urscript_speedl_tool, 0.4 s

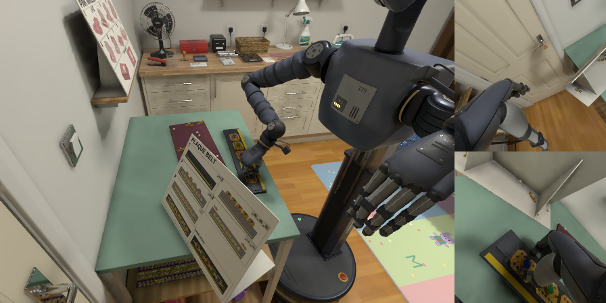R 115 688 712, -1 100 0, -90 0 -43, 10, tips 15 27 124, 16 59 125, 7 45 63, -10 42 56, -22 42 51. L 257 292 242, 0 100 0, 93 0 37, 96, tips 15 12 123, 21 -106 124, 4 -106 125, -13 -107 122, -28 -104 102. Base. Camera 718, 2 62 78, 100 -3 0

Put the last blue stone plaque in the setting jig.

speedl(in_tool([0.000, 0.000, 0.000, 0.00, 0.00, 0.00]), a=5) # right
rq_move(214) # right
set_thumb([-0.005, -0.049, 0.010]) # right
set_index([-0.007, 0.047, 0.014]) # right
set_middle([0.000, 0.000, 0.000]) # right
set_ring([0.000, 0.000, 0.000]) # right
set_little([0.000, 0.000, 0.000]) # right
speedl(in_tool([0.000, 0.000, 0.000, 0.00, 0.00, 0.00]), a=5) # left
rq_move(0) # left
set_thumb([0.000, 0.000, 0.000]) # left
set_index([0.000, 0.000, 0.000]) # left
set_middle([0.000, 0.000, 0.000]) # left
set_ring([0.000, 0.000, 0.000]) # left
set_little([0.000, 0.000, 0.000]) # left
set_base([0.000, 0.000, 0.000])
